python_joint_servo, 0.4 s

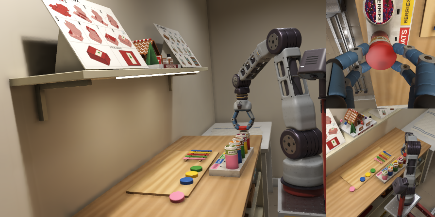R joints 52 6 116 1 58 -49, 575 -332 155, 2 0 -100, 100 -6 2, 37, tips 20 -26 146, 18 28 146, -18 27 146, -18 -26 146. Torso joints 329. Base. Camera 376 1289 467, 37 -92 -11, -93 -37 -9
arm.servo_j([0.902, 0.099, 2.018, 0.019, 1.015, -0.853])
arm.gripper.move(0.037)
arm.move_thumb(0.020, -0.026, 0.146)
arm.move_index(0.018, 0.028, 0.146)
arm.move_middle(-0.018, 0.027, 0.146)
arm.move_ring(-0.018, -0.026, 0.146)
torso.move(0.329)
base.move(0.000, 0.000, 0.000)

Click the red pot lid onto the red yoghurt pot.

arm.servo_j([0.905, 0.101, 2.020, 0.012, 1.008, -0.852])
arm.gripper.move(0.023)
arm.move_thumb(0.018, -0.002, 0.137)
arm.move_index(0.019, -0.007, 0.131)
arm.move_middle(-0.017, -0.008, 0.131)
arm.move_ring(-0.017, 0.008, 0.131)
